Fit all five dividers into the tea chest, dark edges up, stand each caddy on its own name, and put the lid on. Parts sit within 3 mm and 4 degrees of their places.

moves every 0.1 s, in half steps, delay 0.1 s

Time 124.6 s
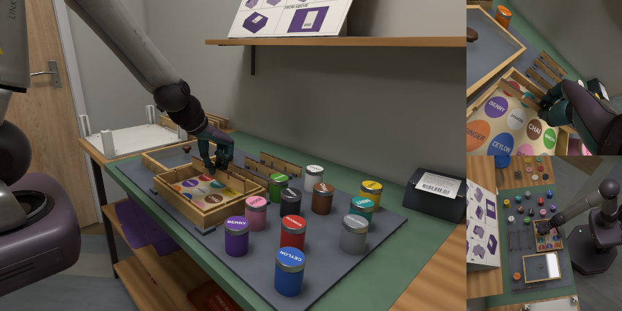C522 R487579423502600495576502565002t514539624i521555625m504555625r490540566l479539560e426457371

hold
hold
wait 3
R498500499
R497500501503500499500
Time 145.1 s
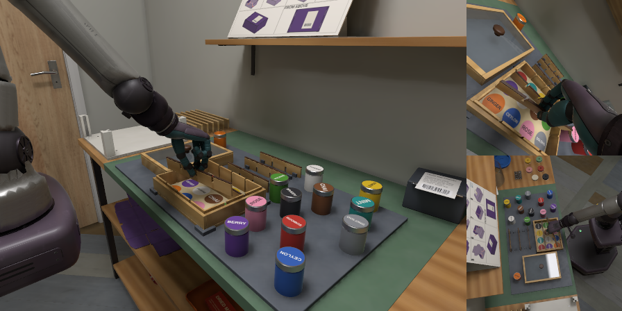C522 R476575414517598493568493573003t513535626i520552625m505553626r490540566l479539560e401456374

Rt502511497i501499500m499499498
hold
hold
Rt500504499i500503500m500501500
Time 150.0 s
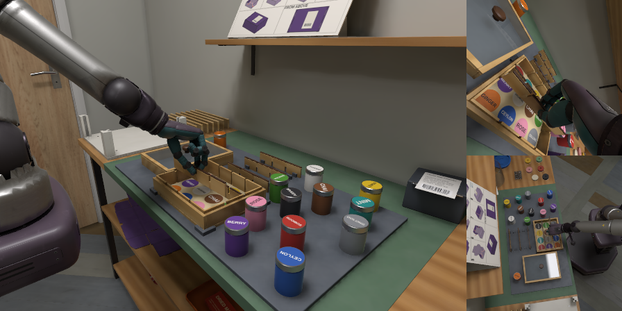C522 R476575414533592478571491570002t515539624i521555625m504555625r490540566l479539560e376471393

R503514499
R508512502
R503510499499500502500
R498506496
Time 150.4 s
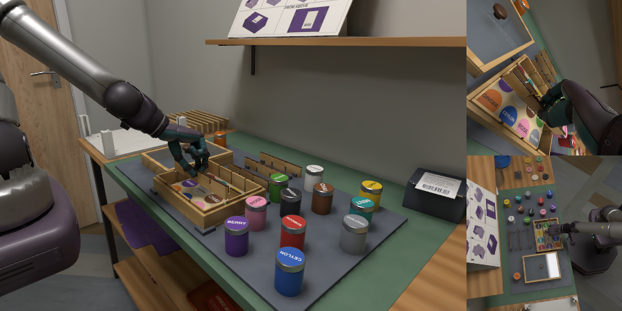C522 R476577415533592478571491570002t515539624i521555625m504555625r490540566l479539560e375473397

R498504496
R503504499
R503506499
R498506496
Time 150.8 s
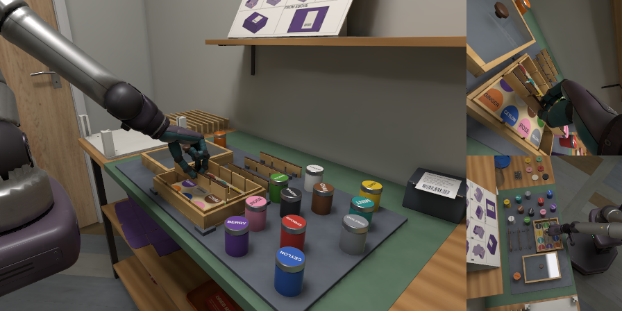C522 R476578415532592477571492570002t515539624i521555625m504555625r490540566l479539560e376473398

R499506497
R503504499
R501504498
R498502496
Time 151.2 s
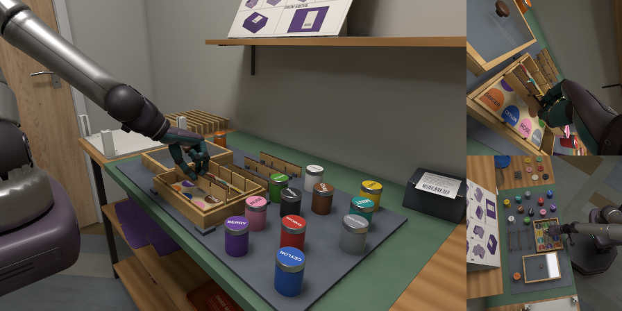C522 R476579415532592477571492570002t515539624i521555625m504555625r490540566l479539560e375475399

hold
R499500497t500501501m500499501
Rt500502501m500498501
R503500499t500503501
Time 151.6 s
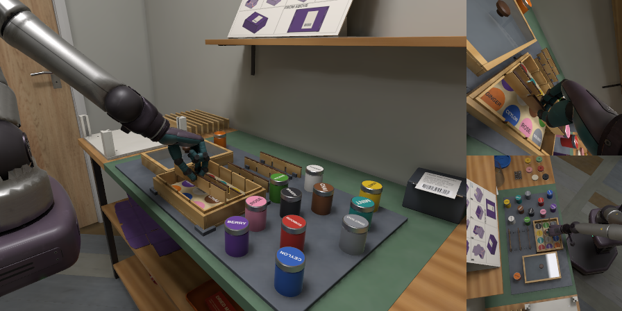C522 R476579414532592477571492570003t515538625i521555625m504555626r490540566l479539560e375475400

Rt500506500m499497500
Rt501508498m499498498
Rt501509496m500498497
hold
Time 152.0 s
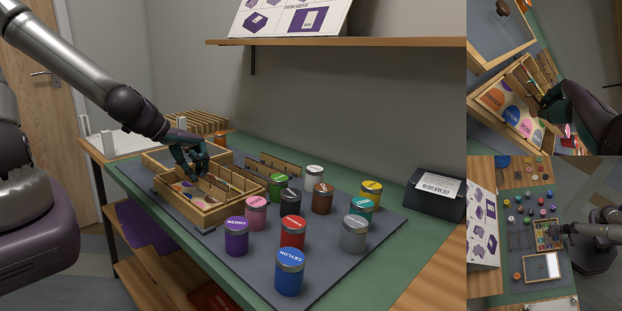C522 R476579415532592477571492570002t515538626i521555625m503554626r490540566l479539560e375475400

hold
hold
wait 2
R500496496504500500500
R501496494509498501500
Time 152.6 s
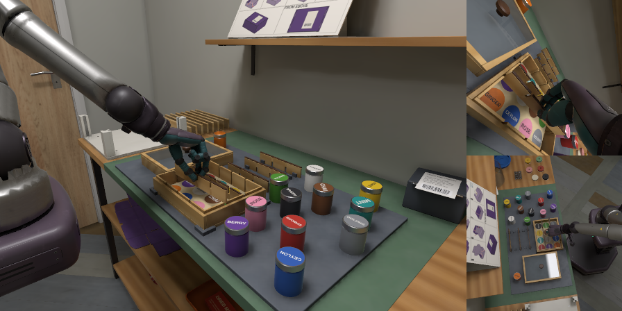C522 R476579415532592477571492570002t515539624i521555625m504555625r490540566l479539560e375475400

R502496492509498501500
R501500494508498502500
R502502497
R502504497503500502500
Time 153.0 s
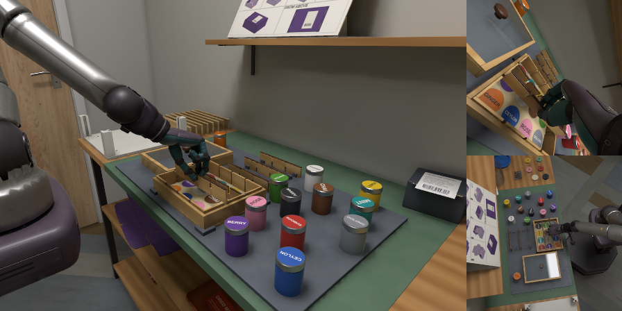C522 R476579414532593481571490570002t515539624i521555625m504555625r490540566l479539560e375477401

R502504497
R500504496
R500508496
R499510497
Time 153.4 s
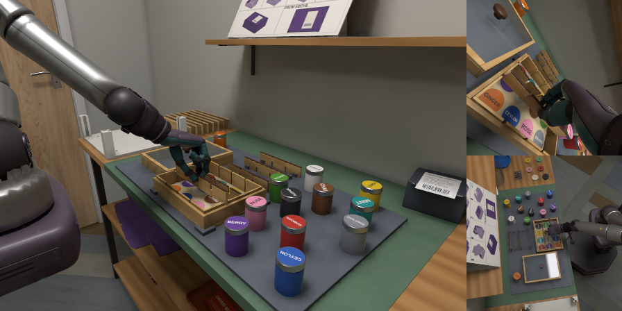C522 R477580414531593483571490570002t515539624i521555625m504555625r490540566l479539560e375477402

R501514498
R501514498
R501516498
R499514497
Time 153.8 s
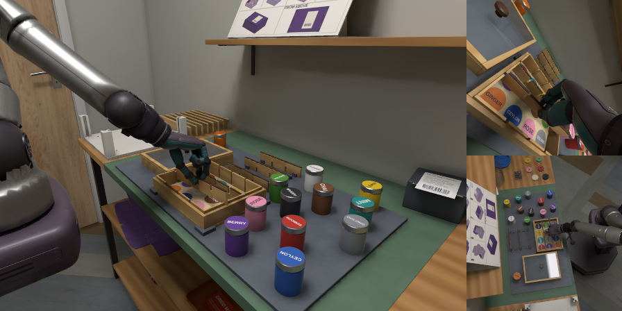C522 R477582414531593482571490570001t515539624i522555625m504555625r490540566l479539560e375480405

R499514497e494526522
R499514497e494526522
R499514497e494526522
R501498498t499500500m501499501
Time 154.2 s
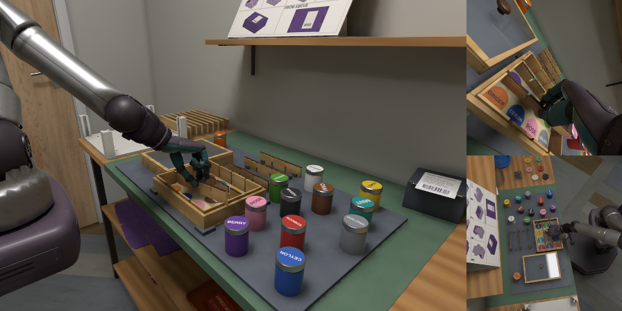C522 R477584414531593483571489570001t515539624i522556625m504555625r490540566l479539560e374484409

hold
Rm501498502
Rt500503500m501497501
Rt501505499m500497499
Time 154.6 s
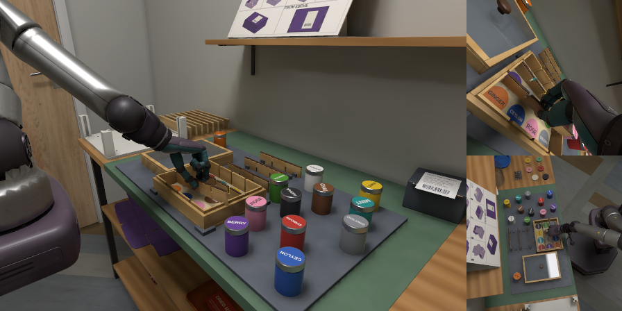C522 R477584414531593483571490570003t514537625i521555625m504555626r490540566l479539560e374484409

Rt501507499m499498497
hold
R499492497
R499480497
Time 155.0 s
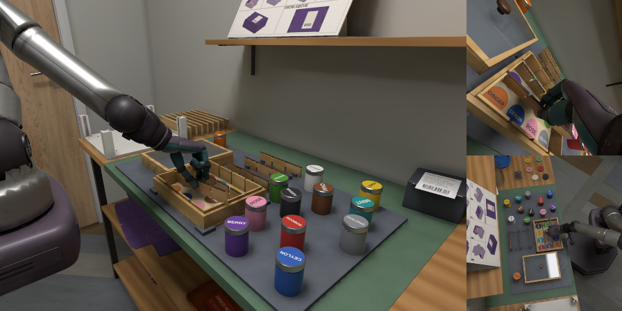C522 R477584414531593483571490570002t514538625i521555625m504554625r490540566l479539560e374483409

R499468497
R499460497
R499460497
R501462498
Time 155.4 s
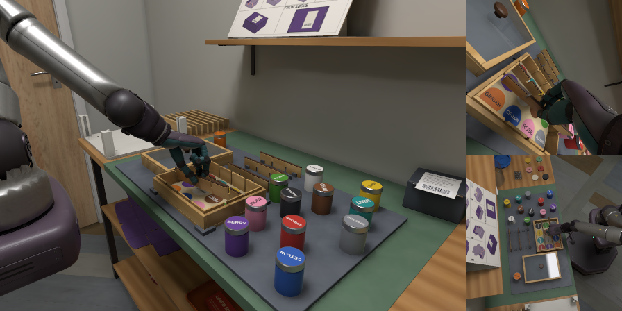C522 R477580414531594483571490570002t514538625i521555625m504554625r490540566l479539560e375478403

R501472498
R501482498
hold
hold
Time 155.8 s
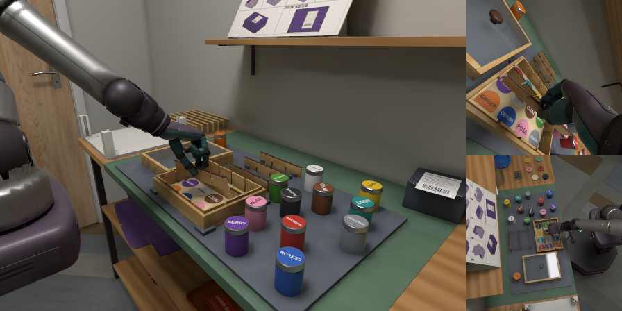C522 R477575414531594483571490570002t514538625i521555625m504554625r490540566l479539560e377471395

hold
R501502498500500507500
R500502500499500513500
R500502500499502521500
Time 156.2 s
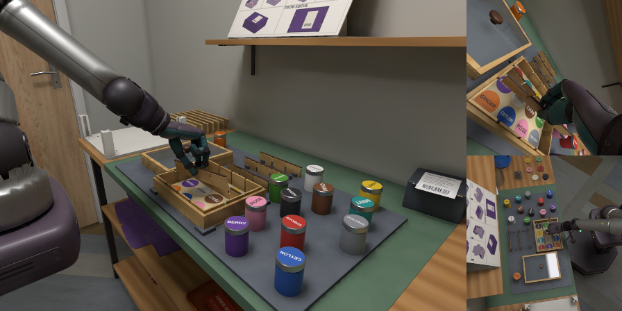C522 R476575414529594483571491570002t514538625i521555625m504554625r490540566l479539560e378470394

R500504500500502523500
R502502501501502522500
R502498504502502520500
R502492504
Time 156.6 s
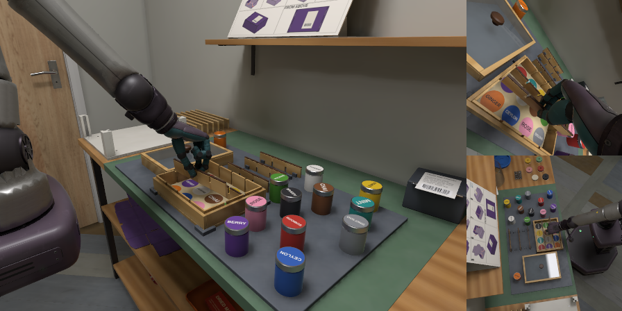C522 R476576414517597482572500569002t514538625i521555625m504554625r490540566l479539560e396459381

R501490503502500508500
hold
hold
hold
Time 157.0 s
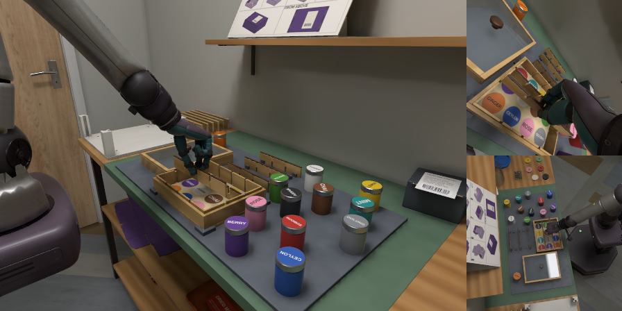C522 R476575415513598482572503569002t514538625i521555625m504554625r490540566l479539560e407454369

hold
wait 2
R499504497
R498508496500502500500
R500512500
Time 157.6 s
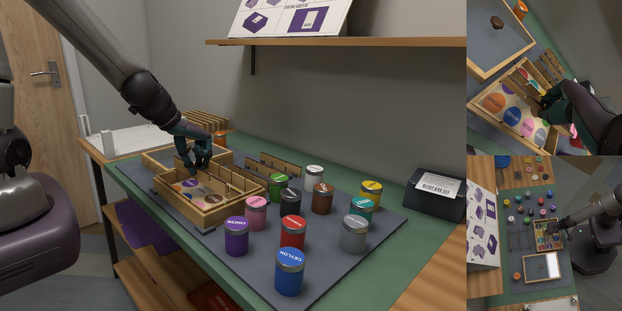C522 R476575415513598482572503569002t514538625i521555625m504554625r490540566l479539560e408454369

R502510501
R500508500
R498506496
R499506497
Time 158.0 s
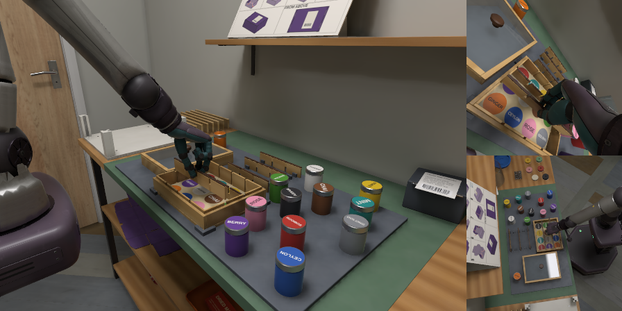C522 R476577415512598482573503568002t514538625i521555625m504554625r490540566l479539560e407455373

R503506499
R501504498
R498504496
R499504497
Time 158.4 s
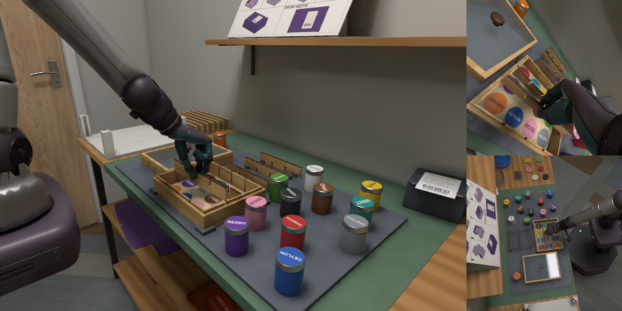C522 R476578415512598482573503568002t514538625i521555625m504554625r490540566l479539560e405456376

R501504498
R501504498
R498502496
R498502496
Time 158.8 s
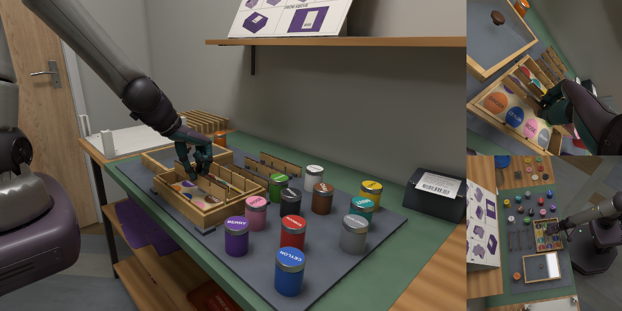C522 R476579415512598482573503568002t514538625i521555625m504554625r490540566l479539560e404457378

R499500497
hold
hold
hold
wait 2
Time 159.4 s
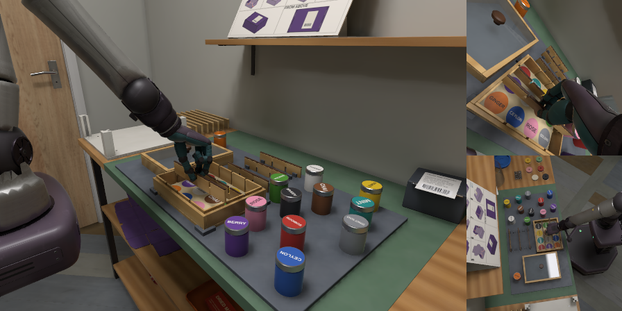C522 R476579415513598482573503568002t514538625i521555625m504554625r490540566l479539560e404457379

hold
R499500497502498501500
R500500496504498500500
R500502496506498501500
R502502497
R501504498503500502500
